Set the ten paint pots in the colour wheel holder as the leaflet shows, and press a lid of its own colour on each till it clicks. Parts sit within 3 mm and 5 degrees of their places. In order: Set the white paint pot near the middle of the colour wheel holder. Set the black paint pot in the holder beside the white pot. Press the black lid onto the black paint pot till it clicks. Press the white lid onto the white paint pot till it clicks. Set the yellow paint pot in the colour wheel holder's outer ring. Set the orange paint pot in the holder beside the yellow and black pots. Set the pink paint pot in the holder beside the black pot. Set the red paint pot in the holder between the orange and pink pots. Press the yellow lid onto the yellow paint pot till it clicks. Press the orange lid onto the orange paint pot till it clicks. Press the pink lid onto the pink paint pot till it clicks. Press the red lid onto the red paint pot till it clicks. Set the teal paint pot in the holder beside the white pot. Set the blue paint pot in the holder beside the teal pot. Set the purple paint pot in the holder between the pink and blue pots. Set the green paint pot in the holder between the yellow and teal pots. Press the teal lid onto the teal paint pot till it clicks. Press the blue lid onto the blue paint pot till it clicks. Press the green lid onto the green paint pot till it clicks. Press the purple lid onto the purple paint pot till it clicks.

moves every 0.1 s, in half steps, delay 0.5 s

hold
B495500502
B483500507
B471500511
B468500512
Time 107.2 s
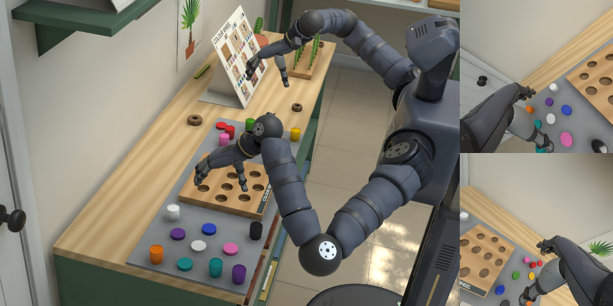C534 R539700640500600500405500530096t515488623i521606624m504606625r487607622l472604602e602674701 L508729546500600500595500470096t515512623i521394624m504394625r488393622l472396602e562724479

B477500509
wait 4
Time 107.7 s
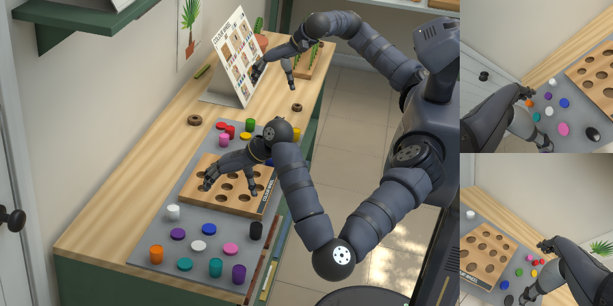C534 R545700636500600500404500528096t515488623i521606624m504606625r487607622l472604602e606674698 L517729541501600500596499472096t515512623i521394624m504394625r488393622l472396602e570724475

hold
hold
hold
hold
hold
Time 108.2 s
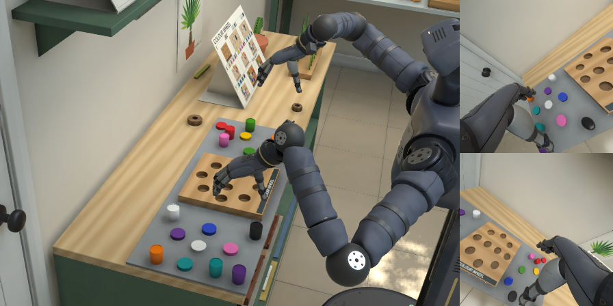C534 R548701633501600500404501527096t515488623i521606624m504606625r487607622l472604602e610674695 L520730538501600500596499473096t515512623i521394624m504394625r488393622l472396602e578724472

hold
hold
Li501500500r500507501l500501501
Li502500500m501500500r500533498l501518507
Lm502500500r501561474l505549500
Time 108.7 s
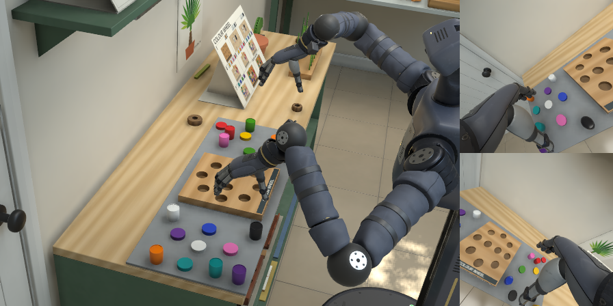C534 R549700633500600500404500527096t515488623i521606624m504606625r487607622l472604602e610674695 L521729538500600500596500473096t515512623i521394624m504394625r488393622l472396602e578724472

Li502500500r502554453l507562474
Lr500529451l505542454
Lr501507474l502515462
Lr501501489l500501481
Lr501500495l501500497
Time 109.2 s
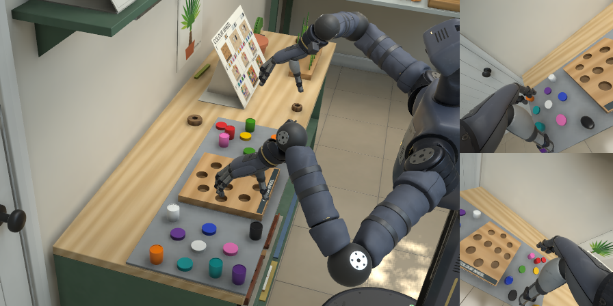C534 R549700633500600500404500527096t515488623i521606624m504606625r487607622l472604602e610674695 L521729538500600500596500473096t515512623i522395624m505394625r488416622l473407607e578724472

Lr500499497l501500498
Ri501500500r500494501l500499500 Ll501500498
Ri502500500m501500500r500467498l502482507
Rm502500500r502439474l505451500
Ri502500500m502500500r502445453l507438474
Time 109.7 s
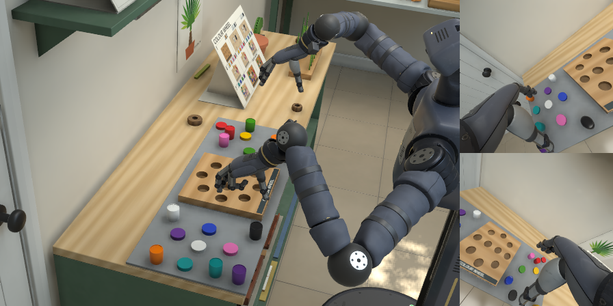C534 R549700633500600500404500527096t515488623i521606624m504606625r487607622l472604602e610674695 L521729538500600500596500473096t515512623i524395624m506394625r490460568l478462563e578724472

Rr504471452l505457454 Ll500499499
Rr502493474l503486462
Rr500499492l501500481
Rr500500495l501501493
Rr500501495
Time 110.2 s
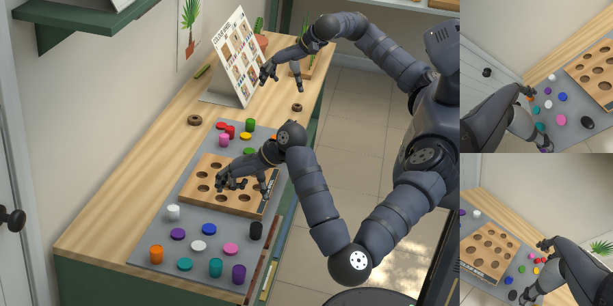C534 R549700633500600500404500527096t515488623i523605624m505606625r486555608l474567608e610674695 L521729538500600500596500473096t515512623i524395624m506394625r490459567l479462561e578724472

R500502496496500500500r500500498
R502508488490500497500r500500499
R505514480484500496500
R506518469476500493500e502512508
R509522459468500491500e502514508
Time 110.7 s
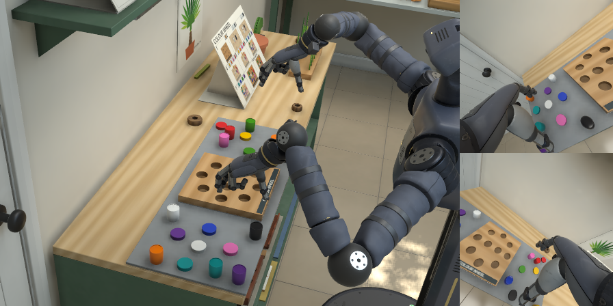C534 R549700633500600500404500527096t515488623i524605624m506606625r490540568l479539560e610674695 L521729538500600500596500473096t515512623i524395624m506394625r490459567l479461560e578724472

R514524451460500489500e501524510
R516522443453502485500e500528509
R520518436447506480500e500532512
R525512431440508476500e502536513
R528504429434512470500e504540514
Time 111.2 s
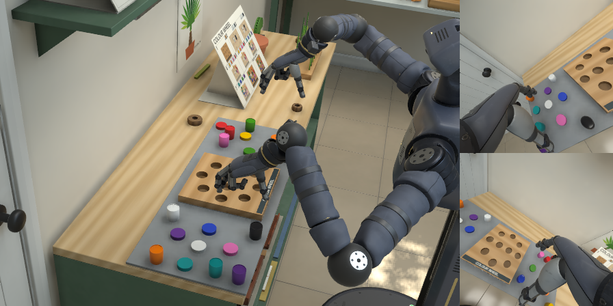C534 R550703627504599485404508526096t515488623i524605624m506606625r490540567l479539560e610676696 L521729538500600500596500473096t515512623i524395624m506394625r490459567l479461560e578724472

R531492428428516464500e506544515
R529478432423518457500e509546517
R524464440419522448500e510546515
R518452451417526440500e514552517
R508440465414528433500e515554515
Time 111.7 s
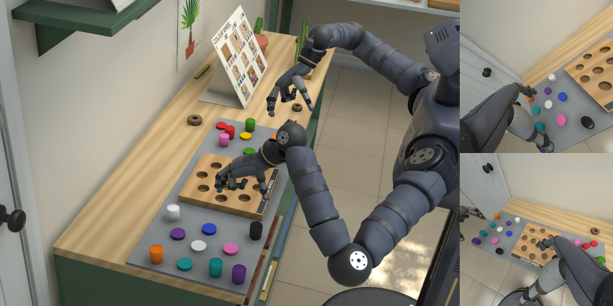C534 R556707608518578440409536520096t515488623i524605624m506606625r490540567l479539560e610684699 L521729538500600500596500473096t515512623i524395624m506394625r490459567l479461560e578724472

R495432481413530426500e515552513
R482426499412530421500e516550512
R472426517411528418500e517550510
R464428532412526416500
R458434545412522416500
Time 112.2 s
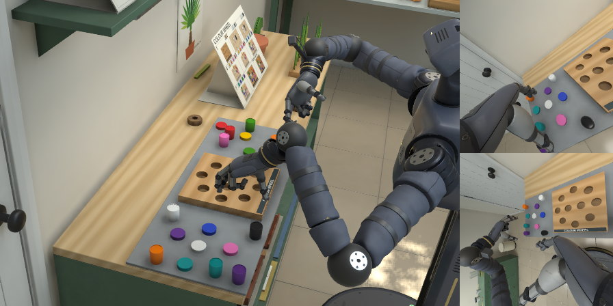C534 R563696590520505402440579492096t515488623i524605624m506606625r490540567l479539560e612696702 L521729538500600500596500473096t515512623i524395624m506394625r490459567l479461560e578724472

R454448557410520415500
R451468567411516413500
R449492575411514413500
R449516579411514413500
R454538578413516414500e515532502
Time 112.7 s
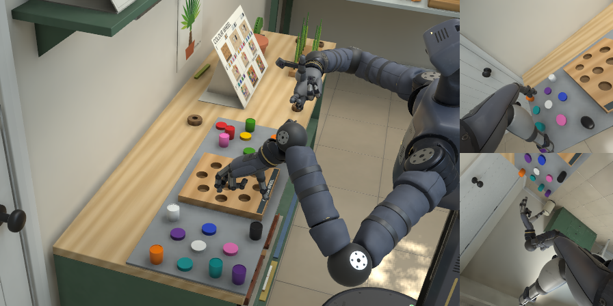C534 R554673594468434432493573432096t515488623i524605624m506606625r490540567l479539560e616708705 L521729538500600500596500473096t515512623i524395624m506394625r490459567l479461560e578724472

R462558575415516418500e517526503
R471576573418518422500e518528501
R480590569422522422500
R488600567427526425500
R498608561434528429500
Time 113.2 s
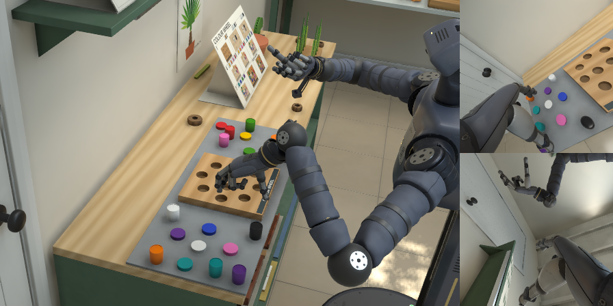C534 R538671616410456495509492401096t515488623i524605624m506606625r490540567l479539560e620718705 L521729538500600500596500473096t515512623i524395624m506394625r490459567l479461560e578724472

R509612558442532431500
R519610552450534433500
R530606544457532437500
R540598539462530442500
R546588533469530446500e511516497
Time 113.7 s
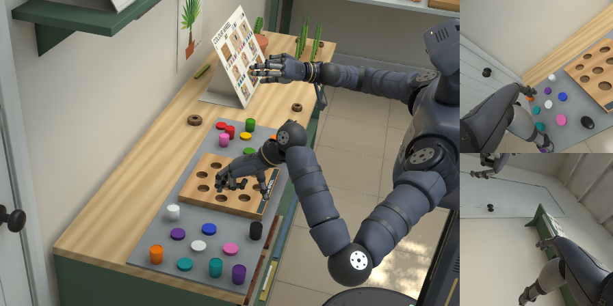C534 R532697636408534519462435434096t515488623i524605624m506606625r490540567l479539560e625726706 L521729538500600500596500473096t515512623i524395624m506394625r490459567l479461560e578724472

R551578524476528450500e508516498
R552566518480524454500e508514498
R549554516483520461500e508512498
R546546512486518464500
R541536509489514471500
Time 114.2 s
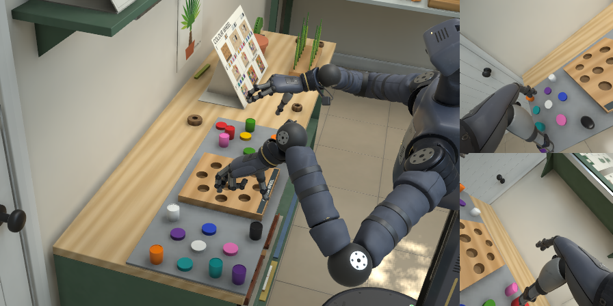C534 R541728649450586514414453480096t515488623i524605624m506606625r490540567l479539560e630731706 L521729538500600500596500473096t515512623i524395624m506394625r490459567l479461560e578724472

R533526507493512475500
R525518505496508482500
R517510503497506489500
R510504503
R503502502499500497500
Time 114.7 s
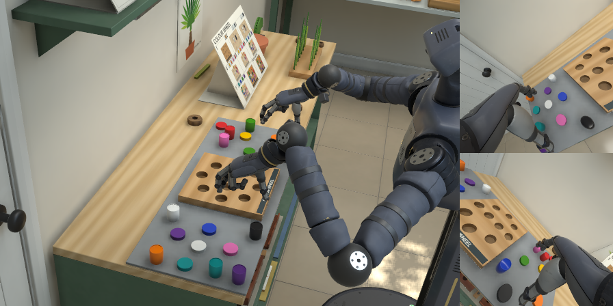C534 R556745653488599503401488504096t515488623i524605624m506606625r490540567l479539560e633735706 L521729538500600500596500473096t515512623i524395624m506394625r490459567l479461560e578724472

hold
hold
R500502500t500502501i500496501m500498500 L493506505t500498501i500504501m500502500
R500504500t500510501i500486501m500489500 L482512511500502500500t500490501i500514501m500511500
R500510500t500511501i500486501m500488500 L469520519500504500500t500489501i500514501m500512500
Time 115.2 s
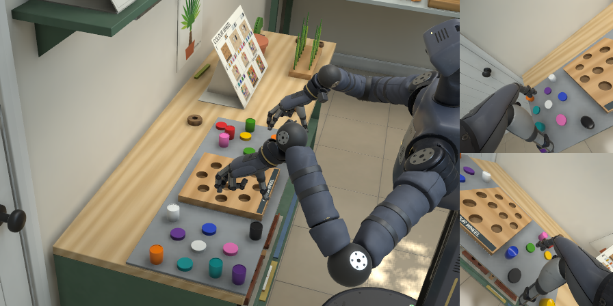C534 R562749653499600500401500510096t515488623i524605624m506606625r490540567l479539560e634735707 L521729538500600500596500473096t515512623i524395624m506394625r490459567l479461560e578724472

R500514500t500514501i500489500m500488500 L457528528500506500500t500486501i500511500m500512500
R500516500t500512500i500489500m500488500 L446538534500510500500t500488500i500511500m500512500
R502518501t500512500i500489500m500488500 L440542537499512502500t500488500i500511500m500512500
R502522501t500511500i500496500m500488500 L439544539501514503500t500488500i500511500m500512500
R502526501t500512499i499496499m500495499r500500498l500500499 L438544541502516501500t500490500i500505500m500505500
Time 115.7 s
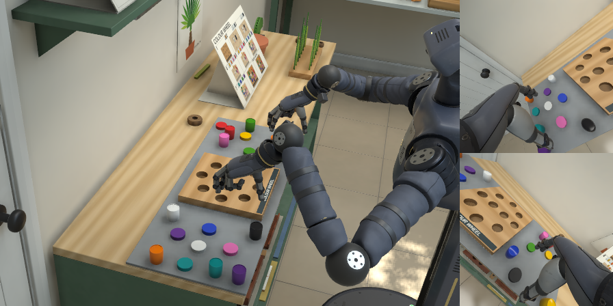C534 R562749653500600500401500510088t515494624i524595626m506599625r490540567l479539560e634735707 L518731540500600500596500472088t515506624i524405626m506401625r490459567l479461560e577725474

R500530500t500501500i500498500m500498500r500500499l500499500 L436544540500518500500t500497500i500503500m500505500
R500530500502502501500t500506499i500495499m500495499l500499500 L437544538501518503500t500498500m500504500
R500528500t501520496i499488499m500487498r500501498l500500498 L439544539501516503500t500498499i500504499m500503499r500500499
R500522500t500505500i500497500m500498500r500501500l500501500 L439544539501516503500t501486498i499508499m500507499r500500497l500500498
R500520500t500493501i500504501m500504501r500500501l500500501 L439544539501516503500t500497500i500502500m500502500r500501500l500500499
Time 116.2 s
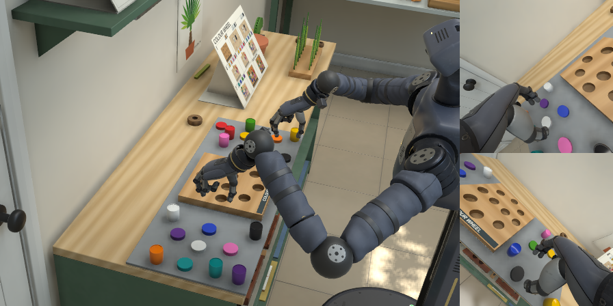C534 R562755654500600500401500510054t515513625i524582626m506581625r490540567l479539560e636737707 L503742550501600500592499462052t515487625i524422626m506419625r490459567l479461560e570730484

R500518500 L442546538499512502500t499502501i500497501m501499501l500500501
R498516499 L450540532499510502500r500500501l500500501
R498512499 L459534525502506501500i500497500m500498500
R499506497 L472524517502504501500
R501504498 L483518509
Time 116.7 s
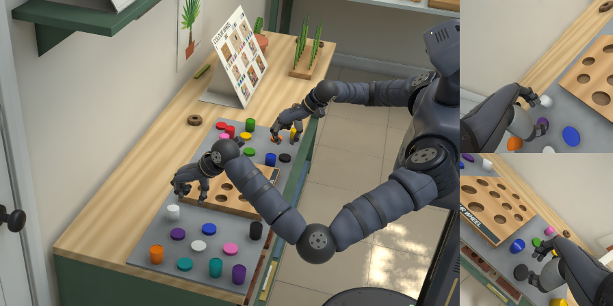C534 R562762654500600501401500511033t515526623i523573625m506574624r490541565l479539559e639740706 L486754561500600500585500447035t516477623i523428625m506426625r490459565l479461559e564733497

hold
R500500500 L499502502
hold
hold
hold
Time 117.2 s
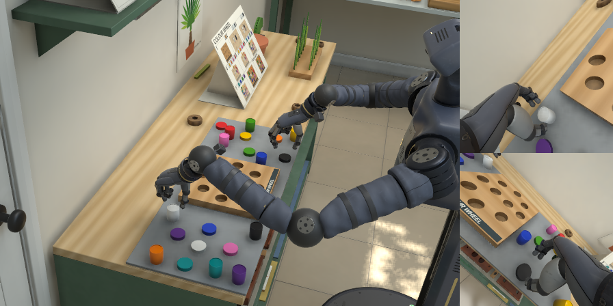C534 R561765653500600501401500511048t515515624i523579626m506578625r490540566l479539560e640741706 L475763568501600500581499441043t515482625i524423626m506424625r490460566l478461560e559733511

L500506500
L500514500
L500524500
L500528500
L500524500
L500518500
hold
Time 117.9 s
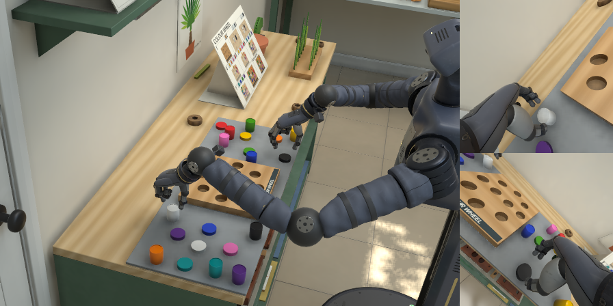C534 R561766653500600501401500511048t515515624i523579626m506578625r490540566l479539560e641741706 L475764568500600500581500441044t515482625i524423626m506424625r490460566l478461560e559733512

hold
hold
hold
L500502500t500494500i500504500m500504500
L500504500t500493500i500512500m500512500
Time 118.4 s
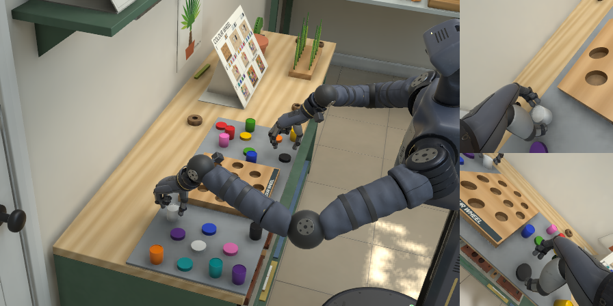C534 R561766653500600501401500511048t515515624i523579626m506578625r490540566l479539560e641741706 L475771568500600500581500441044t515482625i524423626m506424625r490460566l478461560e560735512

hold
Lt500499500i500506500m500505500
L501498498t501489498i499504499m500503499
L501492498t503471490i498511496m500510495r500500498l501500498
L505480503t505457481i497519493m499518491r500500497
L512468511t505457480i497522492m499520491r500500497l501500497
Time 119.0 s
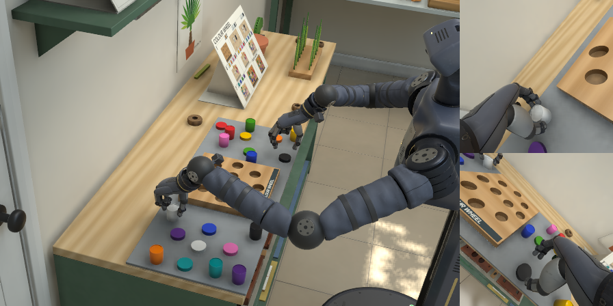C534 R561766653500600501401500511048t515515624i523579626m506578625r490540566l479539560e641741706 L475771568500600500581500441032t515477625i524431626m506431625r490460566l478461560e560736512

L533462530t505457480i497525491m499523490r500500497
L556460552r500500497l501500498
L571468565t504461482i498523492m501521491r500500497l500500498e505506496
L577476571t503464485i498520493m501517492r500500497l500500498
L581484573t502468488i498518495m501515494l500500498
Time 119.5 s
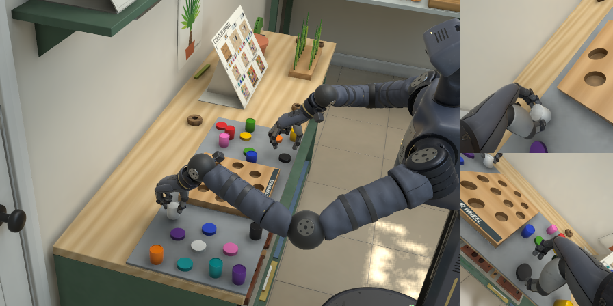C534 R561766653500600501401500511048t515515624i523579626m506578625r490540566l479539560e641741706 L475769569500600500581500441027t515474624i523431626m505432625r490460564l479461558e560735512

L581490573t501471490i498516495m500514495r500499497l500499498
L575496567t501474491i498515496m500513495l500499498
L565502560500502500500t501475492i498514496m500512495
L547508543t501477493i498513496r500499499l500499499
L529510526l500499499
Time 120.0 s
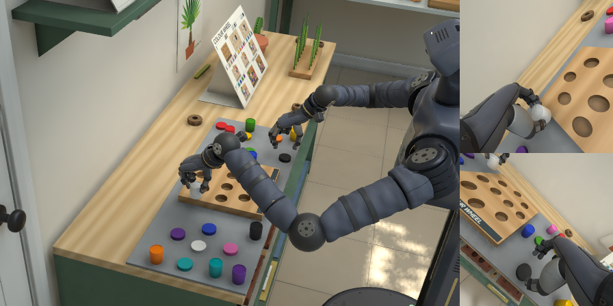C534 R561766653500600501401500511048t515515624i523579626m506578625r490540566l479539560e641741706 L492760584500600500581500442027t516474624i524432625m506432625r490460560l479461554e561736511

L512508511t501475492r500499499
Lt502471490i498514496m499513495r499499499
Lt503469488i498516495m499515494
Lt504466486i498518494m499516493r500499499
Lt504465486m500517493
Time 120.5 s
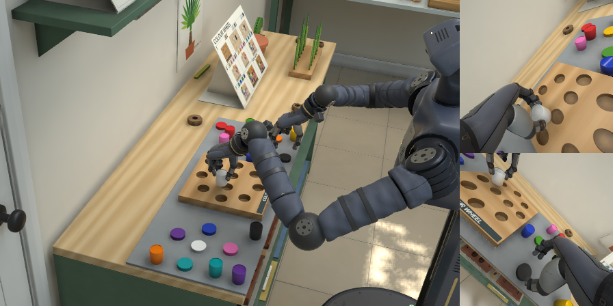C534 R561766653500600500401500511048t515515624i523579626m506578625r490540566l479539560e641741706 L509760599499600500581501441028t515475624i524432625m506432625r490459557l478459552e562741517

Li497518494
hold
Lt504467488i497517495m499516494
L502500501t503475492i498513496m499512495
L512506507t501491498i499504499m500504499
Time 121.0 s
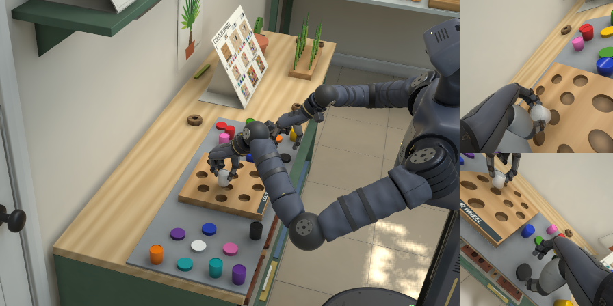C534 R561766653500600501401500511048t515515624i523579626m506578625r490540566l479539560e641741705 L510761600500600500581500441027t514474624i525433625m506432625r490458556l478458551e562742518

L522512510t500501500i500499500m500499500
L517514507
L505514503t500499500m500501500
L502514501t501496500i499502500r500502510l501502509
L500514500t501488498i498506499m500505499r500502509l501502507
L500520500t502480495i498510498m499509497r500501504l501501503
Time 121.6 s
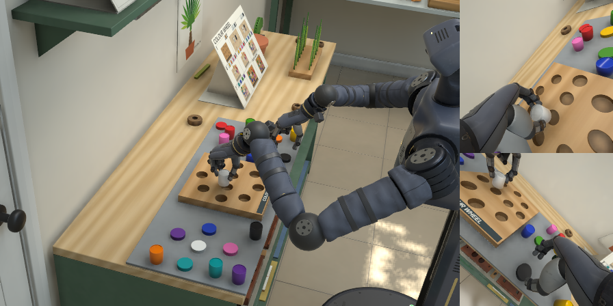C534 R561766653500600501401500511048t515515624i523579626m506578625r490540566l479539560e641741706 L511761601500600500581500441028t515475624i525432625m507432625r490457556l478459551e562742518

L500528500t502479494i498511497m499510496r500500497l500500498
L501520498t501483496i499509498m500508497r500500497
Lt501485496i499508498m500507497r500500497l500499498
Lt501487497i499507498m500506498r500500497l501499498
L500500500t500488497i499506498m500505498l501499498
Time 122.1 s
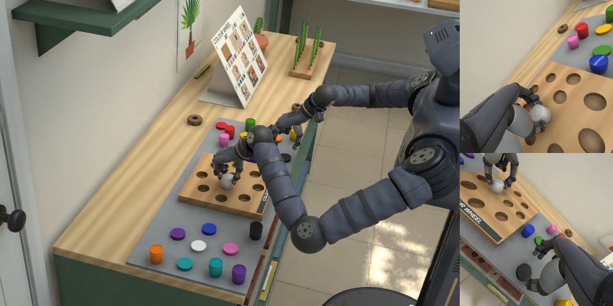C534 R561766653500600501401500511048t515515624i523579626m506578625r490540566l479539560e641741706 L513765602500600500581500441030t515476625i524431626m507431626r490459563l479461557e564745518

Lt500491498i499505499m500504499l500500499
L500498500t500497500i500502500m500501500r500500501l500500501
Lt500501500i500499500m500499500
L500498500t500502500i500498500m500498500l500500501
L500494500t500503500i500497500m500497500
